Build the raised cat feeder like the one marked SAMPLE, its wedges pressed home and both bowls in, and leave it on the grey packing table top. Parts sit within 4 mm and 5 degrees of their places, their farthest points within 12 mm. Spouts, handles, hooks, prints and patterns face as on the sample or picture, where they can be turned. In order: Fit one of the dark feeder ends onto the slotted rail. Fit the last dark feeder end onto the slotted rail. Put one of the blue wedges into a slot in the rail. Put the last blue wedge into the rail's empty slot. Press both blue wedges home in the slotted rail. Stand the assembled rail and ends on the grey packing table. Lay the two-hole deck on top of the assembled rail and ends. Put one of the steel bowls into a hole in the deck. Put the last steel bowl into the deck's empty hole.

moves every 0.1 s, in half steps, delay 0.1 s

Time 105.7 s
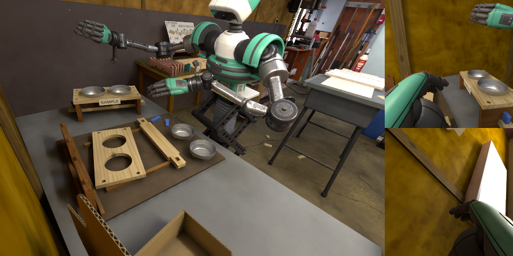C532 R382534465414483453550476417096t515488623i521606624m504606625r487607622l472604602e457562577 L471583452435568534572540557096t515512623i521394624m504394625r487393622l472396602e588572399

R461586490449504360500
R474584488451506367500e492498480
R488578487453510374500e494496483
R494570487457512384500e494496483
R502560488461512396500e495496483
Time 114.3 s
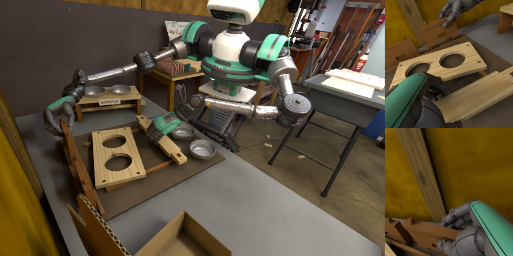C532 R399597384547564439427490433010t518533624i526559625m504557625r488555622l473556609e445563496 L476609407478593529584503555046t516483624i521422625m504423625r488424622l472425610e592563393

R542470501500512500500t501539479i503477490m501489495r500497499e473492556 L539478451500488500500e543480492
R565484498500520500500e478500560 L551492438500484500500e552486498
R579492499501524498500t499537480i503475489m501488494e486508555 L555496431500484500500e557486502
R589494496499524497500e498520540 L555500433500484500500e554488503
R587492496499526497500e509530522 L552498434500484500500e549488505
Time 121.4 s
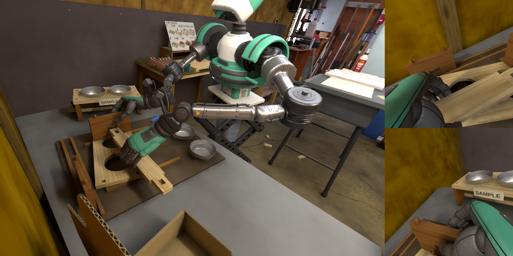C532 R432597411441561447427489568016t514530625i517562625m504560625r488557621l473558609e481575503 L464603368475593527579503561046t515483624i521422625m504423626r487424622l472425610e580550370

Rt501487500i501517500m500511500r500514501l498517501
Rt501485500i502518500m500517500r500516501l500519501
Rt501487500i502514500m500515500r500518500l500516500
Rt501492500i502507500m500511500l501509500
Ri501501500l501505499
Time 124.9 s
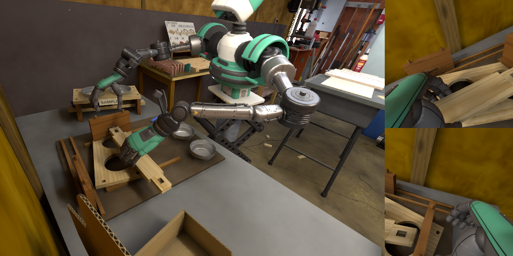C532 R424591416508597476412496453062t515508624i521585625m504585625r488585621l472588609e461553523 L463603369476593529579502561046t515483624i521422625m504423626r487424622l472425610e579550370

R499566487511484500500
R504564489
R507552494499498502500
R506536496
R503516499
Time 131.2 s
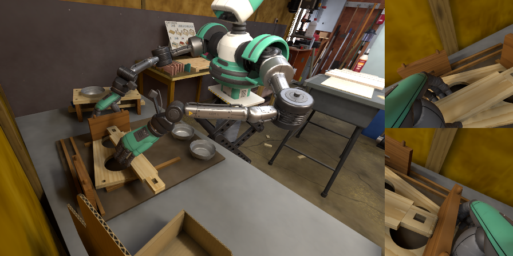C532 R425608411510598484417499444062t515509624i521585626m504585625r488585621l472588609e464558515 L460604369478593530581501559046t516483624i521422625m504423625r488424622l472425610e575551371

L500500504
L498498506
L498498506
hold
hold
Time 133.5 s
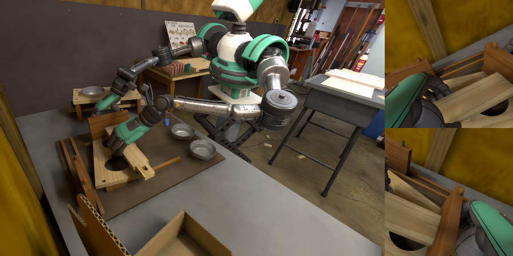C532 R425608411510598484417500444063t513508624i521585625m504585625r488585621l472588609e464558515 L450604381477593529581501559046t514483624i520422625m504423625r488424622l473424610e566554372

L497498508
Ri501501501
Rt506501500 L498500506l500501500
Ri501501500 L501502503501500503500
R503498499 L504506500505500504500
R495498507t507500500 L505512498510500508500
R488494515 L505518498512500509500
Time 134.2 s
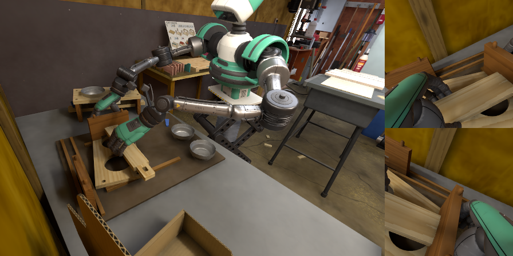C532 R425608411510598484417500444062t514508624i521585626m504585625r488585621l472588609e464558515 L451604381476592530580502560046t514483624i520422625m504423625r488424622l472424610e567554372

R481492523 L504516495512500509500
R484480522t499501500i499499500 L503510497508500507500t501477495i500513498m500506499r500503499l500501500
R488460515t496500500 Lt499500500i499500500m499500500r499500500l499500500
R497436503t496500500 Lt500501500i500499500m500499500r500499500l500499500
R499418502t497500500 Lt500501500i500498500m500498500r500498500l500498500
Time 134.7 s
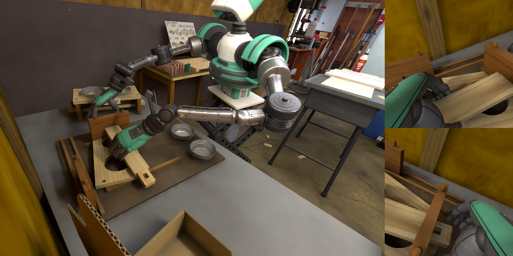C532 R422604415510598484417499444062t518508624i521585626m504585625r488585621l472588609e463557519 L451607380470588537580502560047t515484624i520422625m504422626r487423622l472424610e570556372

R502412501t498496500i500504500m500504500r500504500l501501501e490458505 Lt500501500i500498500m501498500r501497500l500497500
R506412500499500502500 L502500501t500501500i500498500m500497500r500497500l500496500
R525428496 L504500501t500508500i500492500m500492500r500492500l501494500
R554450488499498502500t500499500l499502499 Lt500509500i500491500m500491500r500492500l500491500
R579466478499496504500 L502492501t500506500i501495500m500495500l500492500
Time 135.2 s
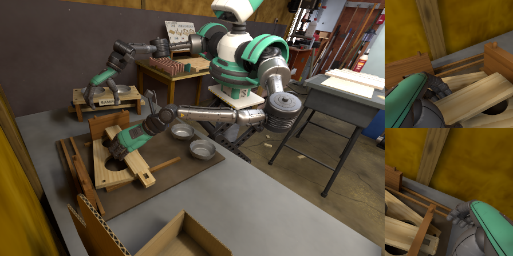C532 R423584415509598483417498445069t515505624i521589626m504589625r488589621l473589609e460548519 L451607381470588537580502560056t515488624i520417625m504417626r488418622l472419610e570556372

R596474471500494506500 L502480501i501500500m500499500
R595490462500492504500l500499501 L500462496t501492500i500506500m500507500r500507500l500507500
R580510451501490503500 L495446485t501487500i500511500m500512500r500511500l500510500
R551538438502490501500l501499501e524506447 L486438463501500503500t500499500i500503500m500504500r500505500l500504499
R521560427503488499500l500501500 L477442436502498505500t500489499i500506500m500503499r500504500l500502499
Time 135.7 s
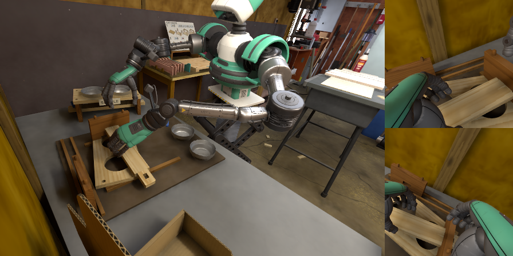C532 R444580407506598484420495440070t515504624i521589626m504589625r488589621l472590609e462548514 L451601380470588537580502560055t515488624i521418626m504419626r488419622l473419610e570554372

R498570425501486498500 L470446414504496506500t500499500i500502500m500503500r500502500
R489570430501488498500e542506432 L469446405504496508500t500496500i500505500m500505500r500503500l500503500
R488558445501490498500e536492443 L468450401504496508500t500491498i500506499m500504499
R490538462500494500500e529488457 L467458398502496507500t502475494i500514497m500506498
R492520480 L466480400502496507500t500501500i500501500m499500500
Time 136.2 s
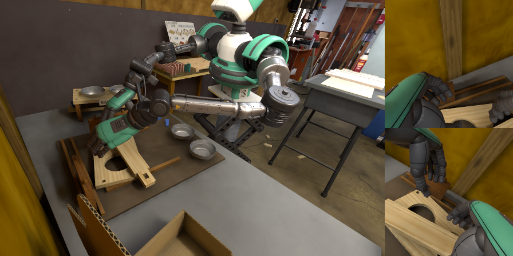C532 R446595390510599487427498432070t515505624i521589626m504589625r488589621l472591609e471549498 L444587359465585539579505562041t515481624i521425625m504425625r488423622l473422609e564551372

L467502405502496507500i500496501m500498501
R498502499500500500500 L474522425502496507500t499514503
L483522449500496504500
L491514471
L496504488499498502500
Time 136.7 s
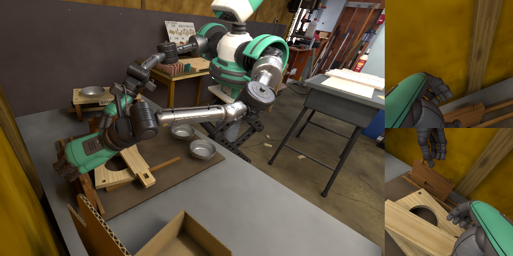C532 R445598387510599487427498431070t515505624i521589626m504589625r488589621l472591609e474548495 L437587339459582540577507564041t515481624i521425625m504424625r488424622l473422609e549552377

hold
R499500502
hold
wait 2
R500508500 L502512501
R499518502 L501528503
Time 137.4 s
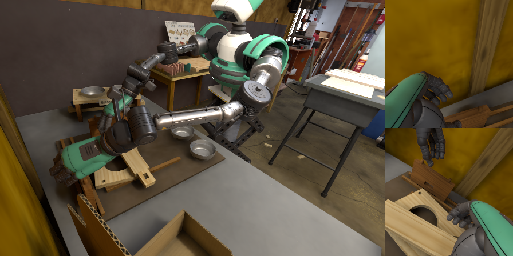C532 R445598387510599487427498431070t515505624i521589626m504589625r488589621l472591609e474548495 L437588337458582540576508564042t515481624i521425625m504424625r488424622l473422609e547552378

R499534502 L501550503500498500500
R499544502 L501562503
R500542500 L502558501
R500528500 L501540503
R498512499 L500518500
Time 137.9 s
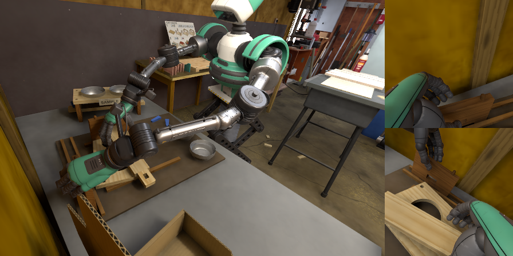C532 R445606387510599487427498431070t515505624i521589626m504589625r488589621l472591609e475552494 L437600337458582539576508565042t515481624i521425625m504424625r488424622l473422609e546557380

hold
hold
Rt500503500i500498500m500497500r500497500l500496501 Lt500496500i500503500m500503500r500503500l500503500
Rt500508500i500493500m500492500r500491500l500491501 Lt500494500i500505500m500505500r500505500l500505500
Rt500512500i500489500m500488500r500487500l500488500 Lt500494500i500505500m500505500r500505500l500505500
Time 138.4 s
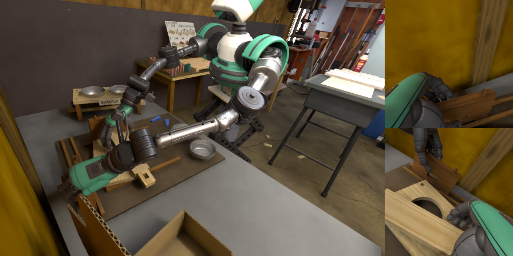C532 R444608387510599487427498431069t515505624i521589626m504589625r488589621l472590609e476553494 L437602337458582539576508565041t515481624i521426625m504425625r488424622l473423609e545558381

Rt500511500i500489500m500488500r500488500l500490500 Lt500495500i500505500m500505500r500505500l500505500
Rt500505500i500489500m500490500r500495500l500497500 Lt500496500i500505500m500505500r500505500l500505500
Rt501509499i500497499m500500499 Lt500496500i500505500m500505500r500506500l500505500
Rt502527494i500490498m500498498r500498500 Lt500496500i500505500m500505500r500506500l500505500
Rt504542487i499483496m500494497r500495499 Lt500496500i500505500m500505500r500506500l500505500
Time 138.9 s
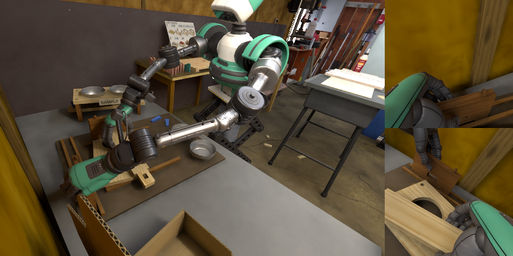C532 R444608387510599487427498431049t515513625i521577626m504576626r488576621l473578610e476553494 L437602337458582539576508565024t515473625i521434625m504433625r488433622l473431609e545558381

Rt503540487i499479496m500490498r500494499 Lt500496500i500505500m500505500r500506500l500505500
Rt503541486i499474494m501485497l500497500 Lt500496500i500505500m500505500r500506500l500505500
R502498501i500473494l500495500 Lt500495500i500505500m500505500r500506500l500505500
Rt502541485r501493499 Lt500500499i500501500m500505500r500500499l500505500
Rt502542485i500474494 L502500501t500490497i500505498m500502499r500503499l500505500
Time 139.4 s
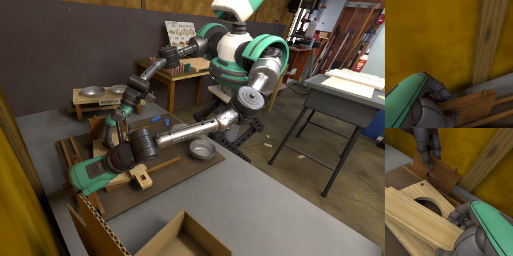C532 R444608387510599487427498431046t516517624i520578625m504577625r487576621l473576610e476553494 L437602337458582539576508565014t515469625i521440626m504440626r488441622l473439609e545557381

Lt502473490i499513495m500505497r500504498
Rt502541485i499476494r500494499 Lt505460481i499519492m500508495r500505498
Rt501540486m500487497 Lt505457477i499521490m500510494r501506498l501503499
Rt501539487i500477495m500488497 Li499523490m501511495l501504499
Rt501538487 Lt505459478
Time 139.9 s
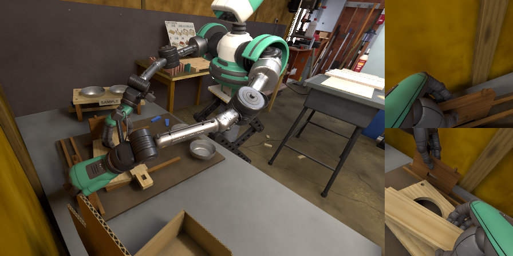C532 R444608387510599487427498431046t516517624i520578625m504577625r488575621l473574610e476553494 L437602337458582539576508565011t515467624i520441625m504441625r487442622l472442610e545558381

R499498502t500538488i500478495 L502498501i503523490m501512495r501507497
R499488502t500537488 L502488501i503524489
R495478507i499479495 L500472500
R482474519496506499500 L500446500e511474487
R467478537494512498500t500536489i500479496m501489497 L502432501500496500500i497522490r500506498e517468483
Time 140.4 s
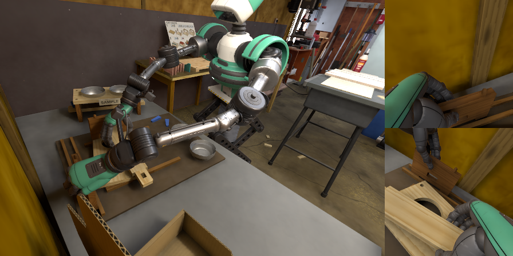C532 R444607387510599487427498431046t516517624i521578625m504577625r488575621l473574610e475553495 L437600337458582539576508564010t516467624i522442626m504442625r488442622l473442610e546557380

R455486554491520497500 L508440501500488500500e534474476
R451494563491524495500e458502568 L515462506500478500500
R454502566492524493500 L523482508500468500500
R462502556492522493500 L525490513502464501500
R473504543494516493500 L528496517502462501500
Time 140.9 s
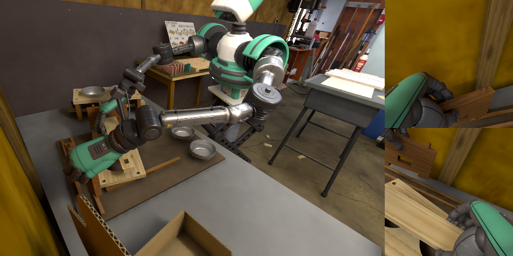C532 R433604400510597478417496444046t516517624i521578625m504577625r488575621l473574610e466553508 L439589338454582533567508574010t518467624i523442626m504442625r487444621l474445609e556551374

R483502528497510497500 L527496519502460501500
R493498514 L527498519501460503500
R498498506500502500500 L525500520501460503500t501459478i497523489m501510495l499501500
R500498500 L524500522500460500500
L523500523500460500500
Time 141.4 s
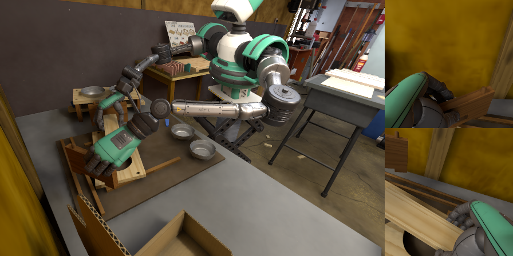C532 R429605406511596474413497452046t516517624i521578625m504577625r488575621l473574610e463555515 L446589342444582516538508592010t518467624i522441626m504442625r487444621l473445609e566550372

Rt499536489l501500499 L525500526500460500500l500502500
L525502524502460501500e493502502
L523500525502460501500t500460478i501525488l500501500e486502503
Rl500498500 L523500523500460500500e479504505
L523502525501460498500t500460479l500499500
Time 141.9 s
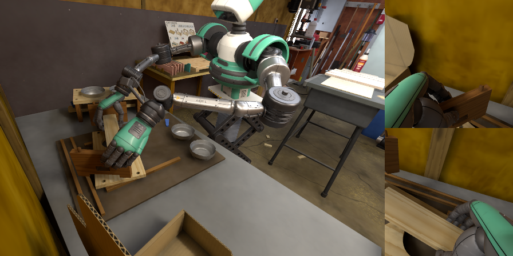C532 R429605406511596474412497452046t515517624i521578625m504577625r488576622l473575609e464554514 L452589347442581496504508600010t517466624i519441626m505442625r487445621l473447609e566552372

L523502525501460498500
L523502525500460500500
Rt500536489i499480496 L523502525500460500500i499524489l500502499
L521504523500462500500
L518508521503466499500
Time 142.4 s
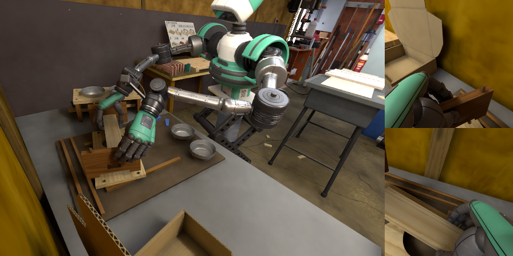C532 R429605406511596474412497452046t515516624i521578625m504577625r488576622l473575609e464555514 L458590352446581477470508595010t517466624i520441626m505442625r487444621l473446609e560554374

Rr501494499 L512516515503476499500
L505522508t499460479i501525488l501500500
L504516501
L502506501500500500500
hold
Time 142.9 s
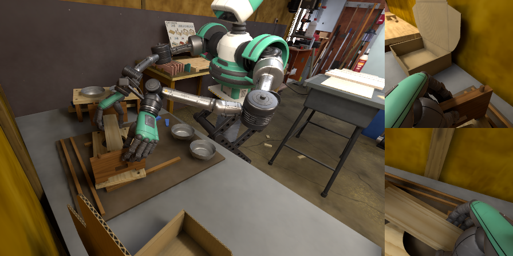C532 R429605406511596474412497452046t515517624i521578625m504577625r488576622l473575609e464555514 L460594355452582469454507589010t517466624i521441626m505442625r487444621l473446609e555557376

hold
Lt498460478i498524489
L500500500
L501502498498504499500
L501506498498510499500e511494493
L501510498496516499500
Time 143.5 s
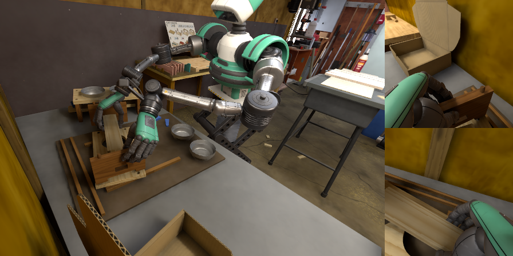C532 R429605406511596474412497452046t515517624i521578625m504577625r488576622l473575609e464555514 L460594355451582469455507589010t517467624i521441626m505442625r487444621l473446609e555558376

L501512498496516499500
L501510496497512501500
L501506498499508502500t497478492i499513495m500505498r501502499l500501500
Lt499500500i500501500m500501500r500500501l500499500
Lt500501500i500499500m500499500r500499500
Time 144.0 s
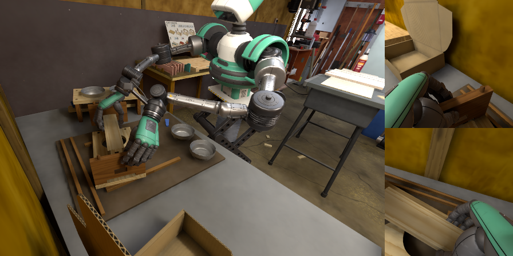C532 R429605406511596474412497452046t515517624i521578625m504577625r488576622l473575609e463555515 L460596354448581472465509593010t517467624i521441626m505442625r487444621l473446609e559557375

Lt500501500i501498500m500498500r500498500l500498500
Lt499501500i500498500m500497500r500497499l500497500
Lt499502500i500497500m500497500r500497500l500497500
Lt498507499i500493499m500492500r500490500l498487500
Lt498511499i500488499m500487500r500489500l498483501
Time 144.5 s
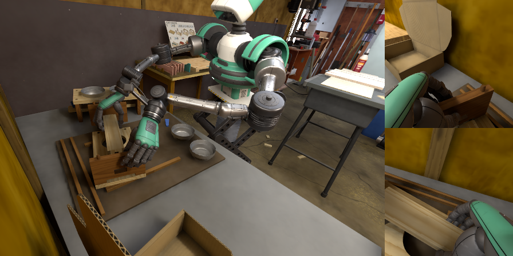C532 R429605406511596474412497452046t515517624i521578625m504577625r488576622l473575609e463555515 L460597354448581473465509593017t517470625i521438626m505439625r487441621l473442609e559557375

Lt499514500i500485500m500484500r500486500l499485501
Lt499516500i500483500m499483500r500484501l500483500
Lm499488500r500486501l501485499
Lr500489500
hold
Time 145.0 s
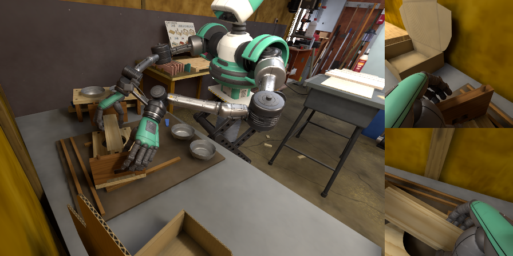C532 R429605406511596474412497452046t515517624i521578625m504577625r488576622l473575609e463555514 L460597354448581473465509593058t515489624i521417625m504417625r487419622l472416610e559557375

hold
hold
hold
L502492501
Rt501536489i500480496m500489497l499498500 L502480501
L500464500
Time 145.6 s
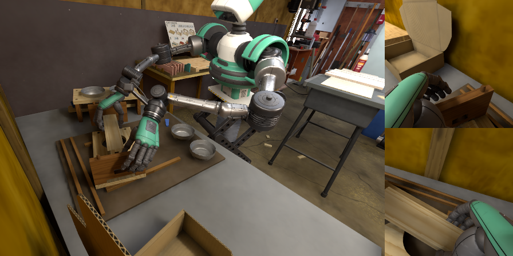C532 R429605406511596474412497452046t515517624i521578625m504577625r488576622l473575609e463555515 L460596354448581473465510593062t515492624i521415625m504415625r487414622l473412609e559557375

L499450502
L500444500499502497500
L501444498499508497500e503474492
L500452496500516496500
L501466492499526491500
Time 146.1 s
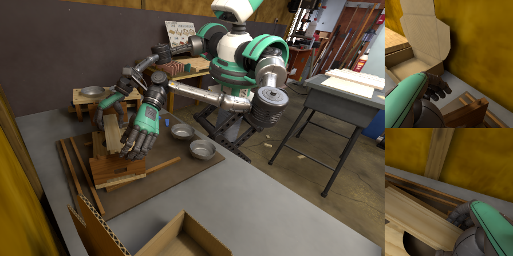C532 R429605406511596474412497452046t515516624i521578625m504577625r488576622l472574609e463555515 L460584354448582474469510594062t515492624i521415625m504415625r487414622l473412609e560553374

L500476489499534487500
L500478487499538487500
L500478489499538487500
L500480489499538487500
R502498501502500501500 L500480489499538487500
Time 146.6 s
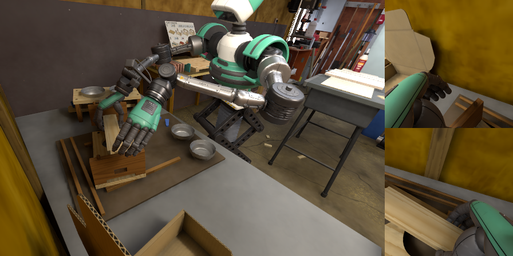C532 R429605406511596474413497452046t515516624i521578625m504577625r488576622l472574609e464555514 L460578352452587488499514599062t515492624i521415625m504415625r487414622l473412609e567548371

R503498499l501497500 L499478487500538487500
R506498496503498503500 L498478489500538489500
R506496496502498505500 L498478489498538489500
R506496496 L500482489499538487500
R503498499501500503500 L500486489499538487500
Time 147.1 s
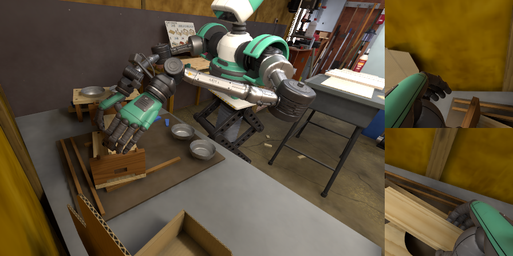C532 R430605405509597476413496451046t515516624i521578625m504577625r488576622l473574609e464554514 L460573349460592501533513593062t515492624i521415625m504415625r487414622l473412609e572545370

L498496489499538487500e507486498
L498508489498538489500
L498524489498536489500
L499540491499536487500
L499556491499538487500
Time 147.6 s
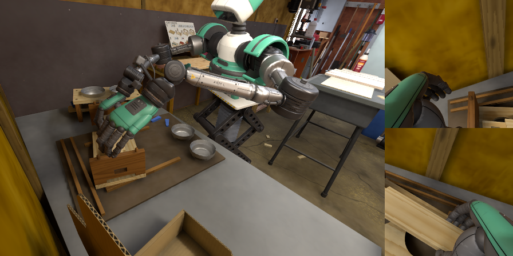C532 R430605405508597476413496451046t515516624i521578625m504577625r488575622l473574609e464554513 L459575347473596511563509577062t515492624i521415625m504415625r487414622l473412609e573543369

L499568491499538487500
L498580493498536489500
L498588495498534489500
L496588500499526491500
L496580505500514496500
